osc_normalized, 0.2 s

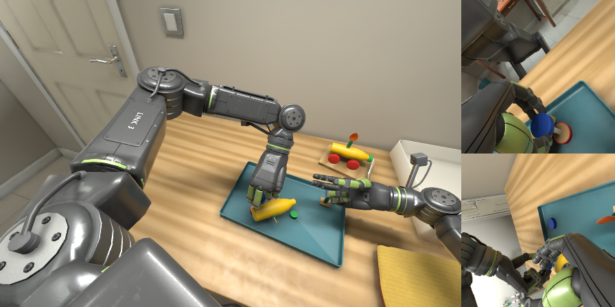R 465 42 969, -61 72 34, 33 62 -71, 50, tips 15 14 124, 24 79 125, 6 79 126, -10 40 66, -22 39 60. L 380 175 888, -2 -3 -100, 99 17 -2, 29, tips 15 -26 124, 25 -70 125, 5 -71 125, -11 -43 56, -22 -42 51. Base. Camera 89 50 1347, 57 44 -70, 61 -79 0

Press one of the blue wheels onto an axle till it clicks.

[0.000, 0.000, 0.000, 0.000, 0.000, 0.000, -0.04, 0.000, 0.000, 0.000, 0.000, 0.000, 0.000, 0.000, 0.000, 0.000, 0.000, 0.000, 0.000, 0.000, 0.000, 0.000, -0.001, 0.004, -0.004, 0.000, 0.000, 0.000, 0.70, 0.000, 0.000, 0.000, 0.000, 0.000, 0.000, 0.000, 0.000, 0.000, 0.000, 0.000, 0.000, 0.000, 0.000, 0.000, 0.000, 0.000, 0.000]
